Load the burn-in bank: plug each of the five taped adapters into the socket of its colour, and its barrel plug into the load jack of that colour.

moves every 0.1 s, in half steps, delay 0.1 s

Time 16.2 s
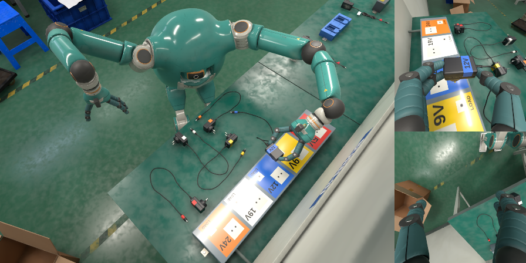C560 R404710395500600500596500528126t500425646i512574647m488574647e363666456 L568721356428557460451499587054t500536645i512463646m488465646e611693453

L526552457486482518500
L520552468492492510500e495534488
L514542479
L509522492
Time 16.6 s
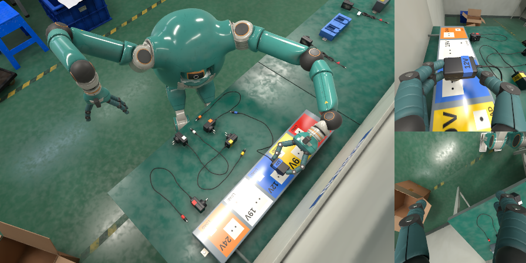C560 R404710395500600500596500528126t500425646i512574647m488574647e363666456 L572730347428545447441500581054t500536645i512463646m488465646e613703453

hold
L500500500500498500500
hold
hold
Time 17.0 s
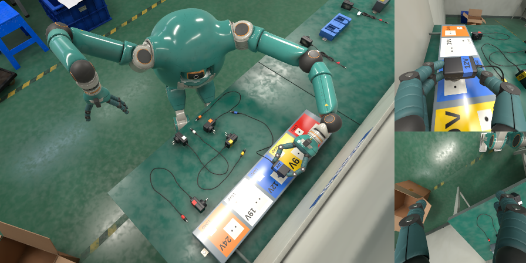C560 R404710395500600500596500528126t500425646i512574647m488574647e363666456 L574733346428545447440500580054t500536645i512463646m488465646e612705452

hold
L500502503
L503504506500498497500
L504506504
L504506504501498499500
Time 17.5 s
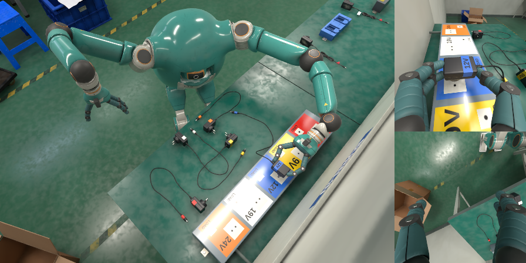C560 R404710395500600500596500528126t500425646i512574647m488574647e363666456 L574734347429545446440500580054t500536645i512463646m488465646e613705453

L503510503
L501512501
L500512500
L500512500
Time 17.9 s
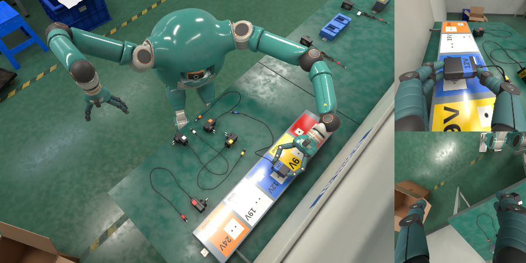C560 R404710395500600500596500528126t500425646i512574647m488574647e363666456 L574736347430546446439500579054t500536645i512463646m488465646e613705454

L500518500
L500524500
L501528501504500499500
L504536502507500496500
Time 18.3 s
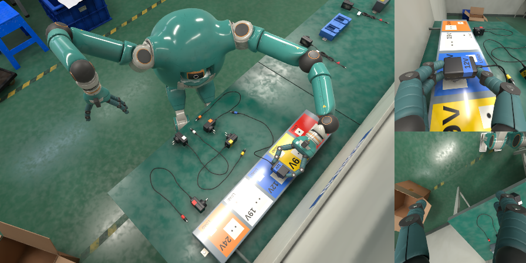C560 R404710395500600500596500528126t500425646i512574647m488574647e363666456 L574739347429545446439500579054t500536645i512463646m488465646e613707454

L503538500510500496500
L507542502510500496500
L507542502510500496500
hold
